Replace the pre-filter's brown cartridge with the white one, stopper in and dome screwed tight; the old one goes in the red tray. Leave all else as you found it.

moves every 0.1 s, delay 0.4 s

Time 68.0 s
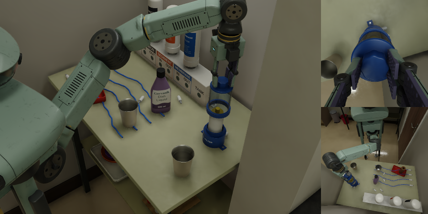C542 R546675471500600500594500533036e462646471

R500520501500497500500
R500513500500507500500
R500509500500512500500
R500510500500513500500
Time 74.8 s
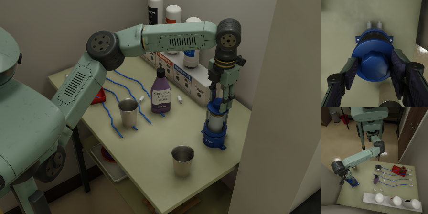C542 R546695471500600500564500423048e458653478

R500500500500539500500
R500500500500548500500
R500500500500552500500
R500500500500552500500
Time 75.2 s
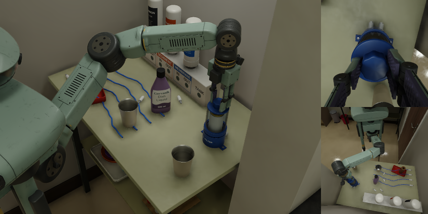C542 R546695471500600500563500423036e458654479

R499500500500552500500
R499500501500553500500
R499500501500552500500
R500500501500551500500
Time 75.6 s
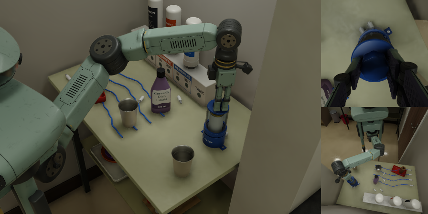C542 R546695471500600500499500400036e459658480

R500500501500552500500
R500500501500553499500
R500500501500553499500
R500500502500553500500
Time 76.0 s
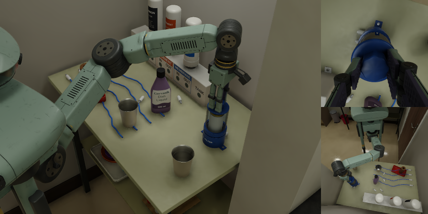C542 R546695471500600500429500429036e460661481

R500500502500552500500e500499500
R500500502499552500500
R500500502499552500500
R501500502500552499500
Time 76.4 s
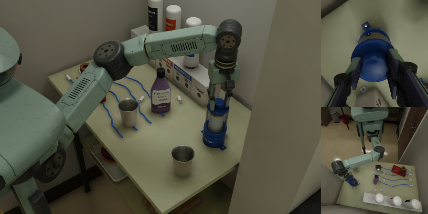C542 R546695470500600500400500499036e461664482

R501500501500551499500
R501500501499550499500
R501500501499544499500
R501500501499535499500
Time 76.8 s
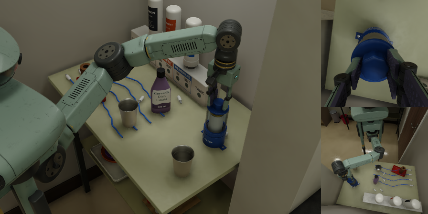C542 R545695470500600500428500569036e462665482

R501500501499520500500
hold
hold
hold
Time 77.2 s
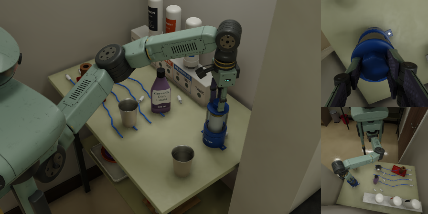C542 R545696471500600500488500599036e462667483

R501500501499498500512
R501500501499495500500
R501500501499485500500
R501500501499473500500
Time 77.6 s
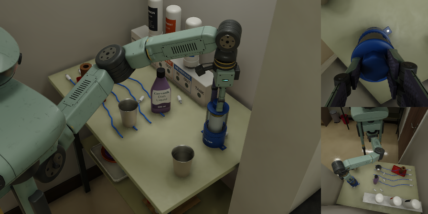C542 R545696471500600500499500600036e462667483

R501500501499460499500
R501500501500451499500
R501501501500446500500
R501500500499446500500
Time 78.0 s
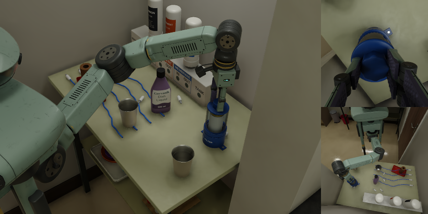C542 R545696471500600500485500599036e462667483

R501500500499447500500
R500500500500447500500
R499500500500448500500
R499499500500447500500
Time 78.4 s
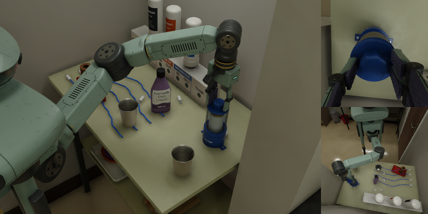C542 R546696471500600500424499565048e462665482

R500500500500448500500
R501500500500448500500
R500500500500448500500
R500500500500447500500
